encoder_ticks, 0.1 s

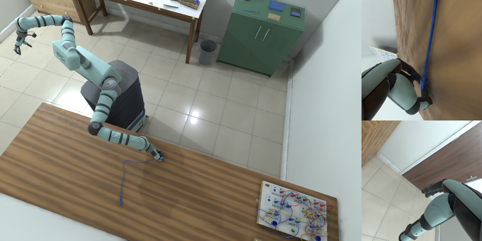R joints -66 55 99 122 132 -83 11, 244 -552 187, -1 -15 -99, 100 -1 -1, 81, tips 13 -10 103, 18 89 104, 3 90 105. L joints 104 43 126 100 -44 -25 -98, 236 749 2, -61 33 -72, -48 -88 0, 4, tips 14 -27 90, 15 -49 91, 6 -38 51. Torso joints 115. Base. Camera 581 1022 1384, -41 -21 -89, -57 82 7
1294,2674,3174,3435,3552,1101,2174,81,13,-10,103,18,89,104,3,90,105,3229,2533,3477,3191,1544,1761,935,4,14,-27,90,15,-49,91,6,-38,51,115,0,0,2048

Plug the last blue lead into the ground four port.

1294,2674,3174,3435,3552,1101,2174,81,13,-10,103,18,89,104,3,90,105,3231,2534,3475,3191,1541,1760,935,12,14,-21,91,14,-56,91,6,-38,53,115,0,0,2048
